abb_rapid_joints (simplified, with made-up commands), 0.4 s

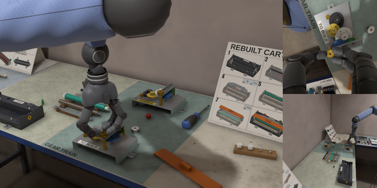R joints 109 55 -120 133 -73 -2 169, 544 -296 93, 0 0 -100, 100 -6 0, 12, tips 0 -19 159, 15 15 160, -15 16 160. Torso joints 702. Base. Camera 30 -1209 727, 53 73 -44, 80 -60 -4
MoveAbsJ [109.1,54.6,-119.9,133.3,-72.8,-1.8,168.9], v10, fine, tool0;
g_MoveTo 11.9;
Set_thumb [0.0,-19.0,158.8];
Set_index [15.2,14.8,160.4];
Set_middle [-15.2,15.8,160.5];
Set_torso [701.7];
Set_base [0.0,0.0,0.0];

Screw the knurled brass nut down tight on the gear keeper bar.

MoveAbsJ [109.0,54.5,-119.7,133.5,-72.7,-2.0,153.5], v10, fine, tool0;
g_MoveTo 21.3;
Set_thumb [0.0,-24.2,158.7];
Set_index [15.2,20.3,160.3];
Set_middle [-15.2,21.3,160.5];
